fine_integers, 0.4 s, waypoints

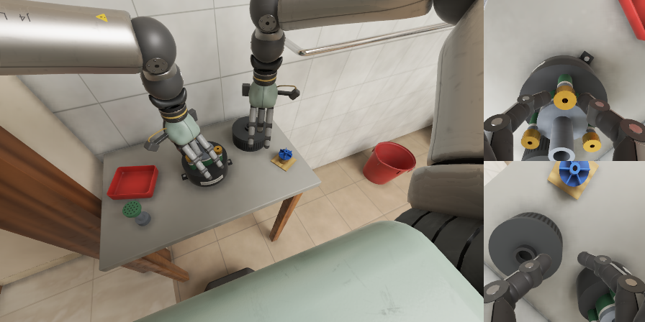R 540 -236 152, -1 0 -100, -90 44 0, 28, tips 0 -24 145, 23 102 129, 0 22 147, -23 102 129. L 504 3 131, -1 0 -100, 84 54 -1, 28, tips 0 24 145, 23 -102 129, 0 -22 146, -23 -102 129. Base. Camera 126 -26 558, 57 -20 -80, -33 -94 0
54018,-23564,15191,16644,-26554,5,2836,0,-2361,14467,2303,10229,12914,0,2245,14680,-2303,10229,12914,50354,250,13089,-15106,-27447,51,2826,0,2382,14484,2303,-10229,12945,0,-2213,14628,-2303,-10247,12909,0,0,0

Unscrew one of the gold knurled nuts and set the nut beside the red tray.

53945,-23481,15256,16669,-26514,49,2836,0,-2329,14345,2303,10321,12822,0,2212,14688,-2303,10321,12822,50359,256,13094,-22755,-21633,104,2671,0,2190,14488,2303,-10285,12949,0,-2114,14628,-2303,-10214,12922,10,-1,0
